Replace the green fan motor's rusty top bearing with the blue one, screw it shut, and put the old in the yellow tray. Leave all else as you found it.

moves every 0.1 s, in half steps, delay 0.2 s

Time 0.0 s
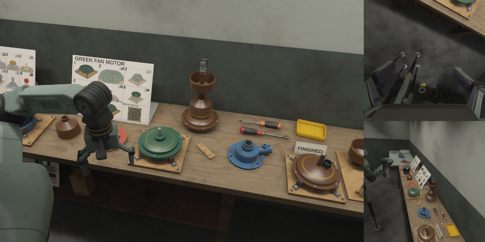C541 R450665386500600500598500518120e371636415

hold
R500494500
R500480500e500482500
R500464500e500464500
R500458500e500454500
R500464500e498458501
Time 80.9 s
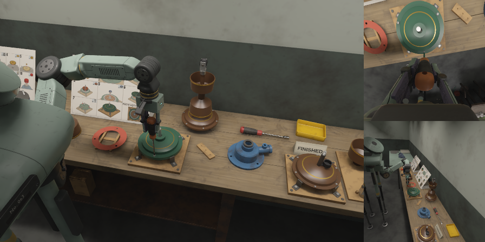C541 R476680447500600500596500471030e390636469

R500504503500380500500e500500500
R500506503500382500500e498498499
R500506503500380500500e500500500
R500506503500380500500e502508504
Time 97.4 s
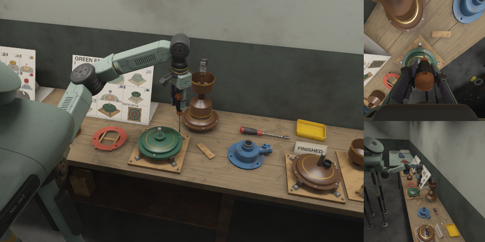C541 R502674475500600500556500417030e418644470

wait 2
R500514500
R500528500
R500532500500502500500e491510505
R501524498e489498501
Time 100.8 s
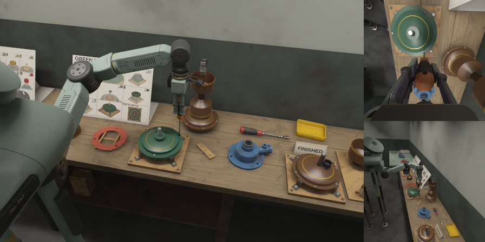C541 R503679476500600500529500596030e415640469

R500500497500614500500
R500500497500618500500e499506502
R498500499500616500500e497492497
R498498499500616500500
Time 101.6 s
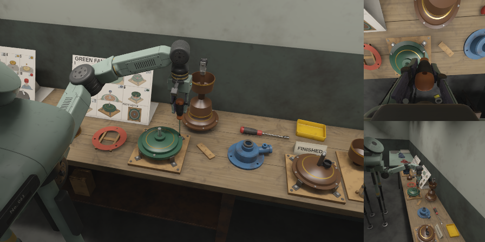C541 R502679475500600500593500463030e416645471

R500510500500518500500
R503506500500438500500
R503504500500392500500
R502504501500382500500
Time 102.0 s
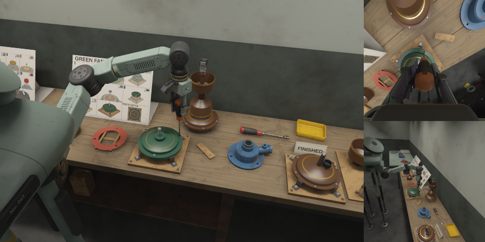C541 R502681475500600500573500431030e416646471

R502504501500380500500
R502504501500378500500
R502504501500380500500
R500504503500382500500e497484495
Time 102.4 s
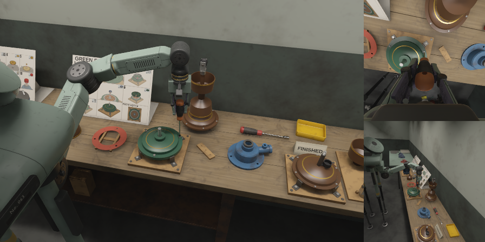C541 R503680475500600500600500507030e415642470

R500504503500382500500
R500504503500382500500
R500504503500380500500
R499504502500380500500e498496499
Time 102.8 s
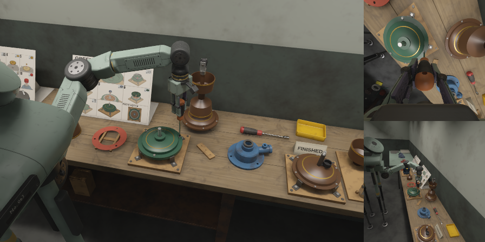C541 R503680475500600500562500578030e414638468

R499506502500380500500
R499506502499382502500e498496499
R499506502499382502500e500506503
R497506500499382502500
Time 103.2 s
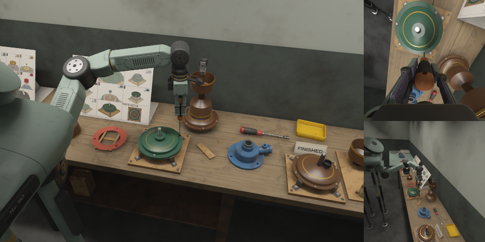C541 R503680476501600500483500598030e414635467

R497506500500382500500e497508503
R497506500500380500500
R497506500499382502500e500508503
R497506500499382502500e502508504
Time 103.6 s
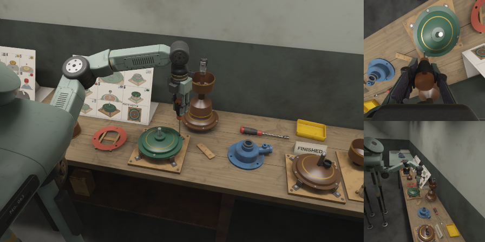C541 R502680476501600501415500553030e413635467

R498506499499382502500
R498506499499380502500e499502502
R500506497499382502500
R500506497499386502500e500494497
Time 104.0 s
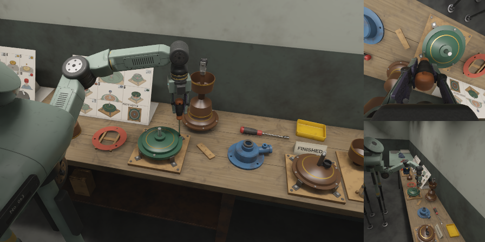C541 R502680476500600500404501473030e413635467

R498506499499428502500
hold
hold
R500506500499498502500
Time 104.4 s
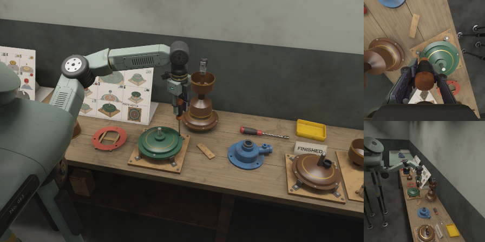C541 R502680476500600500438501421030e413634467

hold
R500504500499502502500
R500498500499518502500
R500492500500540500500
R500492500500576500500
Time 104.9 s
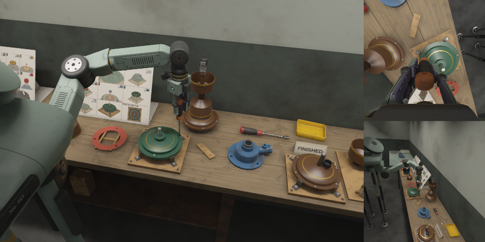C541 R502680476500600500438500421030e413633467

R499494502500606500500
R500498503500620500500
R502500501500624500500
R502500501500624500500
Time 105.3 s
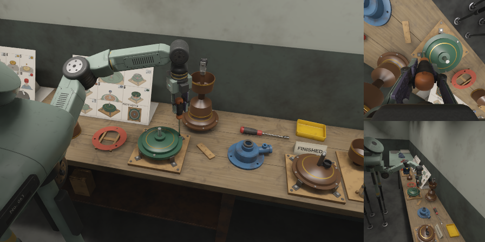C541 R502679476500600500408500461030e414636468

R503500500500624500500
R503500500500626500500
R503500500500626500500
R502500501500626500500
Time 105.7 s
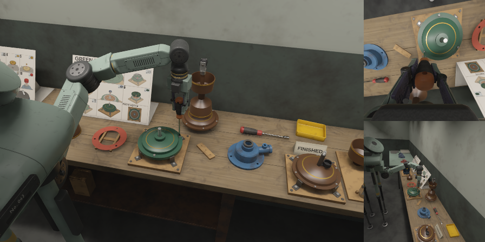C541 R502679476500600500411500546030e415641470

R503500500500626500500e503502500
R501500498500628500500
R500498497500624500500
R500500497500624500500e498496499
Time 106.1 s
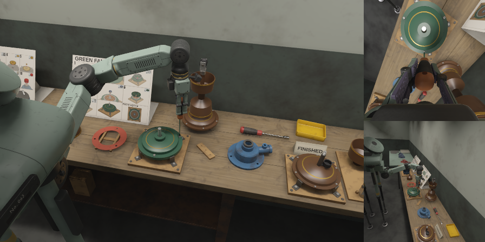C541 R503679476500600500482500598030e416644471

R501500498500624500500
R500498497500624500500
R500500497500626500500e498496499
R498500499500626500500
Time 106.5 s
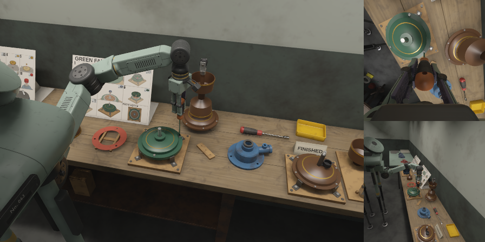C541 R503679476500600500565500576030e416644471

R498498499500624500500e497502500
R498500499500624500500e497498500
R498502499500624500500e498492499
R497506500500620500500
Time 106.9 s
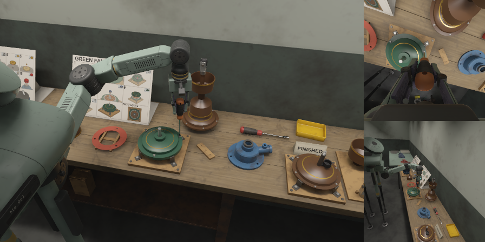C541 R503679475500600500600500497030e416645471

R499512502500598500500
R500510500500518500500
R501504498500438500500
R503504500500392500500
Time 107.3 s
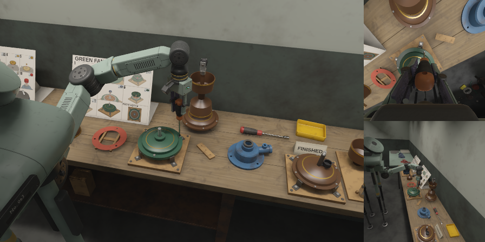C541 R502680475500600500567500426030e416646471

R502504501499382502500
R502504501499382502500
R502504501500382500500
R502504501500382500500e497488495
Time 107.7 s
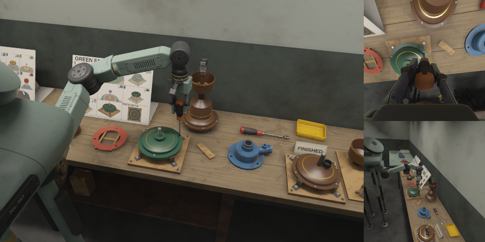C541 R502680475500600500597500476030e415643470

R502504501500382500500
R500504503500378500500
R500504503500380500500
R499504502500382500500
